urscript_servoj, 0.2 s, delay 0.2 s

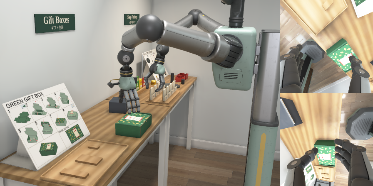R joints 121 42 -126 122 -54 4 -15, 497 -163 977, 18 17 -97, -98 -2 -18, 45, tips 0 -32 145, 23 30 146, 0 31 147, -23 31 146. L joints 113 43 -117 109 -70 15 -68, 509 213 975, 0 -9 -100, 73 -68 6, 126, tips 0 74 145, 23 -72 147, 0 -72 146, -23 -72 147. Torso joints 740. Base. Camera -15 1545 1408, 32 -91 -25, -94 -33 2
servoj([2.1142, 0.7365, -2.1982, 2.1304, -0.9433, 0.0750, -0.2611]) # right
rq_move(164) # right
set_thumb([0.000, -0.032, 0.145]) # right
set_index([0.023, 0.030, 0.146]) # right
set_middle([0.000, 0.031, 0.147]) # right
set_ring([-0.023, 0.031, 0.146]) # right
servoj([1.9794, 0.7525, -2.0397, 1.9055, -1.2227, 0.2546, -1.1861]) # left
rq_move(0) # left
set_thumb([0.000, 0.074, 0.145]) # left
set_index([0.023, -0.072, 0.147]) # left
set_middle([0.000, -0.072, 0.146]) # left
set_ring([-0.023, -0.072, 0.147]) # left
set_torso([0.740])
set_base([0.000, 0.000, 0.0000])

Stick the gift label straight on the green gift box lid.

halt
